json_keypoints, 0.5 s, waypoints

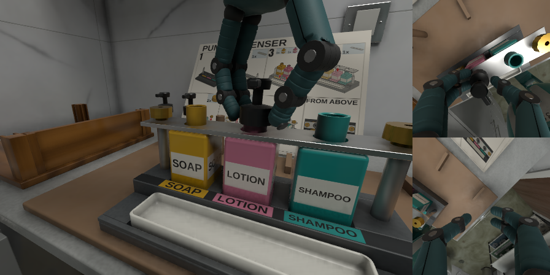R 456 -287 186, 1 0 -100, 41 -91 0, 33, tips 0 -26 145, 12 24 146, -12 24 147. L 391 -34 137, 0 0 -100, -82 -58 0, 32, tips 0 25 145, 12 -26 147, -12 -23 146. Base. Head 4 17. Camera 201 6 165, 95 6 -30, 6 -100 0
{"right": {"points": [454.5, -287.9, 305.6, 444.9, -263.2, 185.6, 466.6, -311.8, 185.7], "thumb": [0.0, -25.9, 145.3], "index": [11.5, 24.4, 146.4], "middle": [-11.5, 24.4, 146.9]}, "left": {"points": [391.4, -33.5, 257.4, 369.8, -48.7, 137.5, 412.5, -18.7, 137.3], "thumb": [0.0, 24.7, 144.8], "index": [11.5, -25.8, 147.0], "middle": [-11.5, -23.4, 146.1]}, "base": [0.0, 0.0, 0.000], "head": [0.065, 0.305]}

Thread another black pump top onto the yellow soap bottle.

{"right": {"points": [454.4, -288.0, 305.6, 444.9, -263.4, 185.6, 466.6, -311.9, 185.7], "thumb": [0.0, -26.1, 145.0], "index": [11.5, 24.7, 146.3], "middle": [-11.5, 23.7, 146.8]}, "left": {"points": [399.9, -29.4, 309.8, 383.4, -51.2, 189.9, 416.2, -8.6, 189.8], "thumb": [0.0, 25.3, 144.7], "index": [11.5, -25.9, 146.9], "middle": [-11.5, -24.7, 146.1]}, "base": [0.1, 0.1, 0.000]}
